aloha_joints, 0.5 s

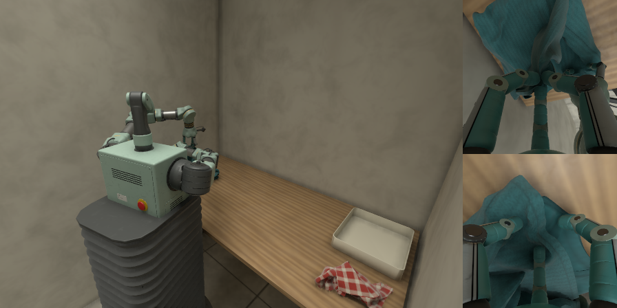R joints 77 -20 -87 58 -140 109 121, 462 198 853, 1 0 -100, -20 98 -1, 50, tips 0 -34 146, 31 18 146, -26 14 145. L joints 108 33 -98 86 -123 110 -88, 592 213 1061, 19 10 -98, -23 -96 -14, 2, tips 0 11 144, 8 -4 142, -7 -3 142. Torso joints 355. Base. Camera -515 -616 1531, 84 40 -36, 44 -90 2
[1.883, 0.571, -1.718, 1.496, -2.145, 1.914, -1.532, 0.01, 0.000, 0.011, 0.144, 0.008, -0.004, 0.142, -0.007, -0.003, 0.142, 1.336, -0.342, -1.521, 1.006, -2.447, 1.896, 2.107, 0.35, 0.000, -0.034, 0.146, 0.031, 0.018, 0.146, -0.026, 0.014, 0.145, 0.355, 0.000, 0.000, 0.000]

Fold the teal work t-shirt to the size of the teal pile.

[1.883, 0.572, -1.718, 1.496, -2.145, 1.913, -1.534, 0.11, 0.000, -0.009, 0.131, -0.016, 0.009, 0.123, 0.017, 0.010, 0.123, 1.326, -0.342, -1.523, 0.997, -2.448, 1.889, 2.103, 0.02, 0.000, -0.014, 0.139, 0.005, 0.003, 0.136, -0.003, 0.002, 0.135, 0.354, 0.000, 0.000, 0.000]
